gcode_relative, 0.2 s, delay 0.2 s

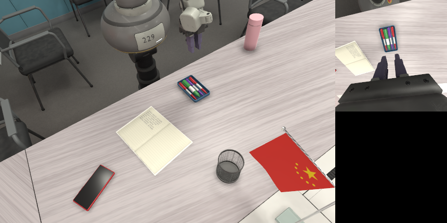R 379 77 237, 6 0 -100, 0 100 0, 23. Camera 955 -345 762, -56 25 -79, 53 84 -11

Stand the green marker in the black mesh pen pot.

G91 G1 X7.9 Y-5.2 Z-42.7 A-0.2 B-2.0 C0.5 S22.8
